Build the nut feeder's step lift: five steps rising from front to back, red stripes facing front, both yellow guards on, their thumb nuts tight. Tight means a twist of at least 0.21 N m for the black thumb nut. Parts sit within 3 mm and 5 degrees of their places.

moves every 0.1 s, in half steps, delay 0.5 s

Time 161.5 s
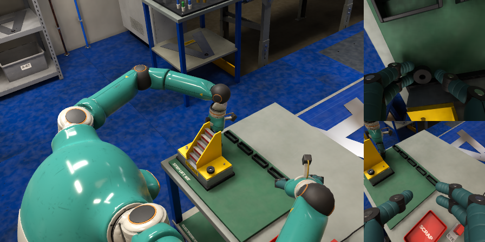C540 R556700413507564576600500491034t500474645i512525646m488526646e508663307 L506754511484599495532500405030t500524645i512477646m488477647e444689535

Lt500495500i500504501m500501500
Lt500500501i500504501
Lt500501500i500504500
L500500500i500506499
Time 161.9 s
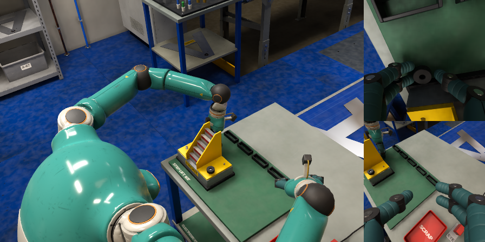C540 R556700413507564576600500491034t500474645i512525646m488526646e508663307 L506754511484599495531500405027t500523645i512478646m488478647e444689535

Lt500495499i500502499m500503499
Lt500491497i500504498m500506498
Lt500491497
L500496500t500493498
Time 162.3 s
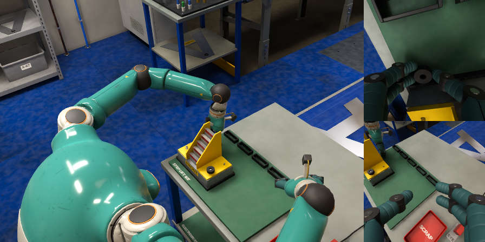C540 R556700413507564576600500491034t500474645i512525646m488526646e508663307 L506754511484599495531500405022t500520646i512482647m488479647e444689535

L500482500t500493498i500505499
L500466500500494500500t500492497i500506498m500507498
L500452500500478500500
L499444502500462500500
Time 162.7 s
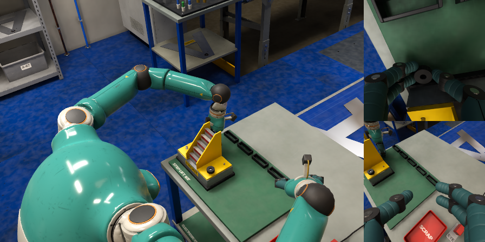C540 R556700413507564576600500491034t500474645i512525646m488526646e508663307 L506754511484599495531500405020t500519646i512483647m488480647e444689535

L499442502498448499500i500507498
L496446499498438499500t500491497m500508498e480468511
L488454497500432500500t500490496i500508497m500509497e474468514
L480462494500430500500t500489496
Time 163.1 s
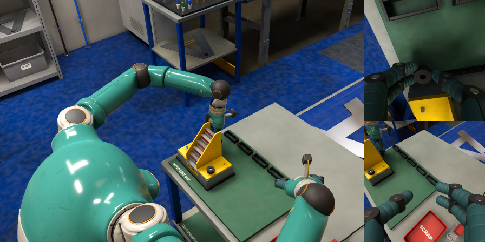C540 R556700413507564576600500491034t500474645i512525646m488526646e508663307 L506749511484599494535500406019t500518645i512483647m488480647e443687535

L474470492498430499500
L471478490498428499500m500509497
L467486487500428500500
L461490486499428502500
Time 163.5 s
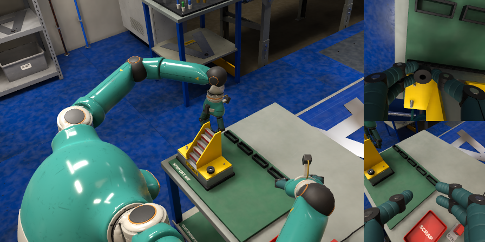C540 R557700413507564576600500491034t500474645i512525646m488526646e508663307 L505737511489599489570500428019t500518645i512483647m488480647e440681537

L456494482497430501500
L452498482498432499500e444480515
L446500480497436501500
L445500477499440502500
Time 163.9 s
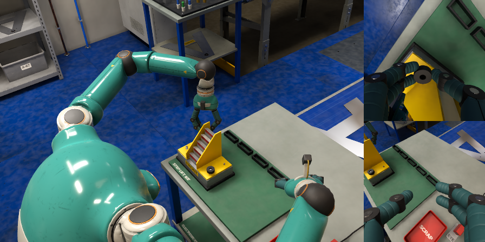C540 R556700413507564576600500491034t500474645i512525646m488526646e508663307 L499731509497599485597499474019t500518645i512484646m488481646e432676541

L456506480499452502500
L469514481499468502500
L485522483497484501500
L497524486
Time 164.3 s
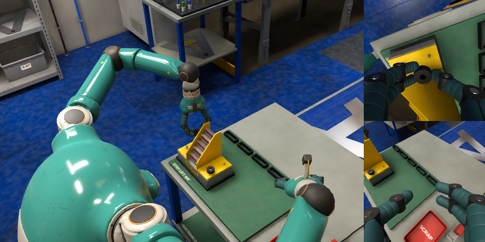C540 R556700413507564576600500491034t500474645i512525646m488526646e508663307 L490730505505599485597499526018t500518645i512484646m488481646e421673545

L501518491
L502510497
hold
L500500500
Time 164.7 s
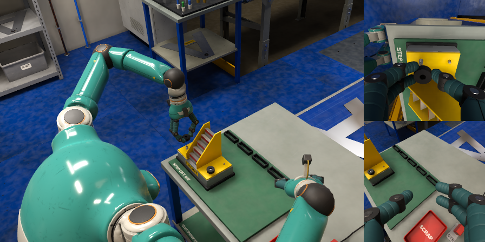C540 R556700413507564576600500491034t500474645i512525646m488526646e508663307 L481733501509599487584500554018t500518645i512484646m488481646e412671546

hold
hold
L500502500
L499506502
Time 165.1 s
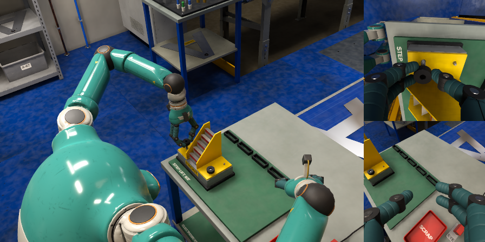C540 R556700413507564576600500491034t500474645i512525646m488526646e508663307 L482736499509599487583500555018t500518645i512484646m488481646e413673547

L498510503
L499510502
L500508500
L500508500
L500508500
L500508500
L500510500
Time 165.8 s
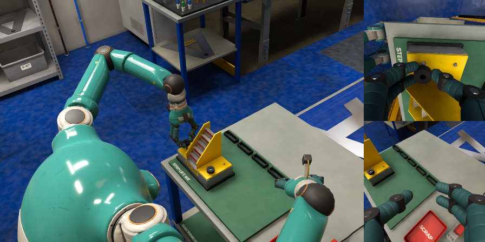C540 R556700413507564576600500491034t500474645i512525646m488526646e508663307 L481737500509599487584500555018t500518645i512484646m488481646e413673547

L498512499
L498510499
L500500500
hold
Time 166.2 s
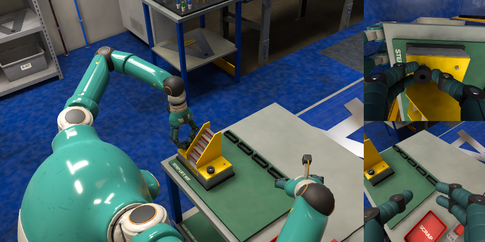C540 R556700413507564576600500491034t500474645i512525646m488526646e508663307 L481739500509599487584500555018t500518645i512484646m488481646e413674547

hold
hold
hold
hold
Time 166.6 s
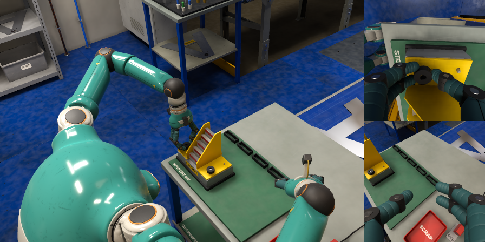C540 R556700413507564576600500491034t500474645i512525646m488526646e508663307 L481741500509599487584500555018t500518645i512484646m488481646e413675547

Lt500490496i500506498m500509497
Lt500495499i500503500m500504499
Lt500501500i500499500m500499500
Lt500502500i500499500m500498500
Lt500502500i500497500m500497500
Li500498500m500498500
hold
Lm500501500
Lt500502500i500499500
L500500500505500503500i500498500m500501500
L501500498513500506500
L502500497518500510500
L503500495518500512500
L501500503513500509500
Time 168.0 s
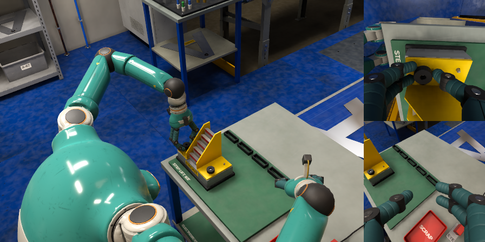C540 R556700413507564576600500491034t500474645i512525646m488526646e508663307 L481741500509599487584500555024t500521646i512481646m488478646e413675547

L495500514
L488500521502500501500
L483500522m500501500
L480500501
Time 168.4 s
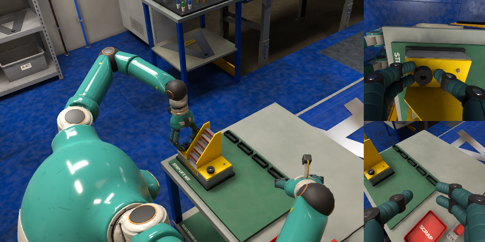C540 R556700413507564576600500491034t500474645i512525646m488526646e508663307 L481741500504600495584499555027t500523646i512479646m488479646e418674546

L480500469
L498500453
L524500454
L543502466t500492498
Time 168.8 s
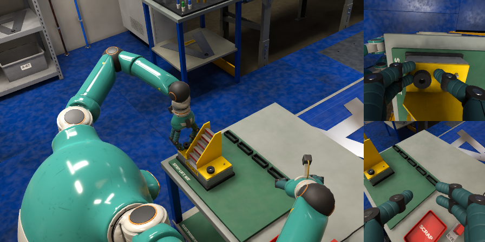C540 R556700412507564576600500491034t500474645i512525646m488526646e508663307 L480741502500600500584500555028t500523646i512479646m488477647e420674545

L546502500t500489498
L532498534t500495499e504496498
L506500552t500499500
L481500550t500501500i500509499
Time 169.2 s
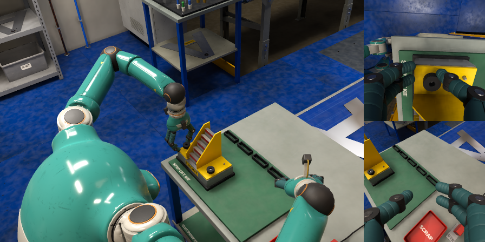C540 R556700413507565576600500491034t500474645i512525646m488526646e508663307 L477741499500600502583499556034t500529647i512479646m488478647e420674545

L460502531i500514498
L454504503m500511498
L465502469i500502499m500510498
L494500452i500499500m500503499
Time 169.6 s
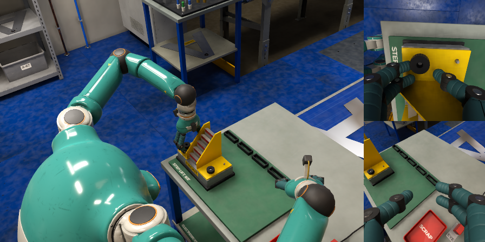C540 R557700412507564576600500491034t500474645i512525646m488526646e508663307 L486741497499600500584500555030t500521645i512471648m488478647e427674543

L524500454
L541502468m500498500
L546500500t500490498
L532498531
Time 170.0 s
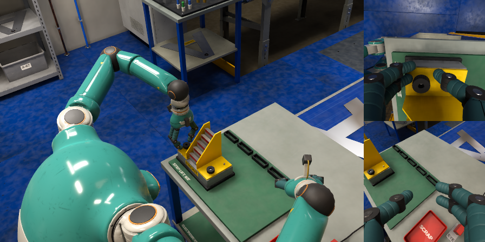C540 R556700413507564576600500491034t500474645i512525646m488526646e508663307 L479741503500600500584500555027t500522645i512480647m488476647e418674546

L507500551t500499500
L481502550
L460502531i500513497m500502500e449488514
L456502504i500509498m500510499
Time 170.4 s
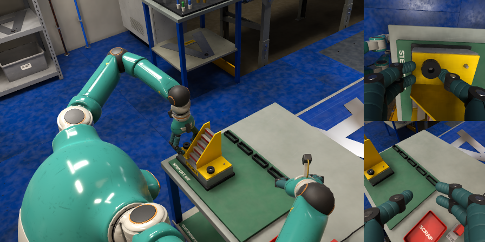C540 R557700413507565576600500491034t500474645i512525646m488526646e508663307 L482741495500600501584500555030t500526646i512479646m488479646e426674544

L465502469i500502500m500510499
L494500452m500503500
L524500454i500498501
L541502468i500499500m500499500
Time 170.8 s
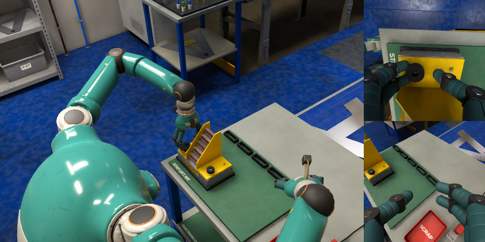C540 R556700412507564576600500491034t500474645i512525646m488526646e508663307 L484741501500600500584500555034t500522645i512472648m488470648e423675544

L546502500t500490498m500499500
L531500533
L506500552t500499500
L481502550t500501500i500509499
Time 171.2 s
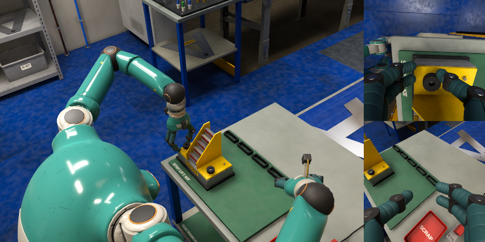C540 R556700413507565576600500491034t500474645i512525646m488526646e508663307 L478741499501600502583499556032t500529647i512479646m488480647e420673545

L460502531i500514498
L455502506i500510498m500510498
L465502469i500502499m500510498e493492500
L494500452i500499500m500503499e524492493
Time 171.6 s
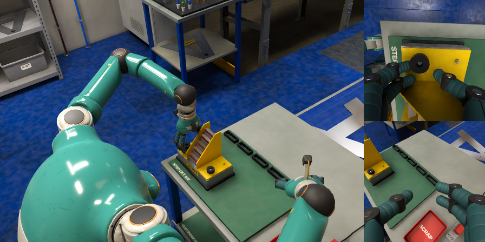C540 R556700412507564576600500491034t500474645i512525646m488526646e508663307 L486741497499600500584500555030t500522645i512471648m488479647e427675543

L524500454m500499500
L541502468m500499500
L546500500t500490498i500499500m500499500
L531500533
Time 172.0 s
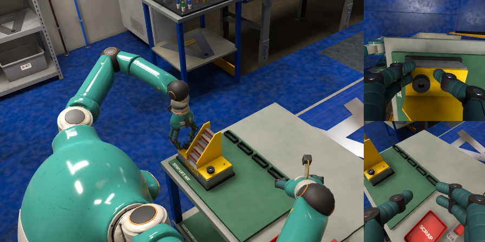C540 R556700413507564576600500491034t500474645i512525646m488526646e508663307 L479741503500600500584500555027t500522645i512480646m488477647e418674546

L506500552t500499500i500501500
L481502550i500509498
L460502531i500514498
L455504506t500501500i500510498m500510498
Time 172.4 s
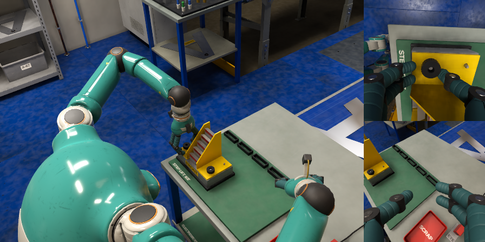C540 R557700413507565576600500491034t500474645i512525646m488526646e508663307 L482741495500600501584500555030t500526646i512480646m488479646e426674543

L467502470i500502500m500509498
L494500452i500499500m500503500
L524500454m500500501e550498483
L541500468t500493499
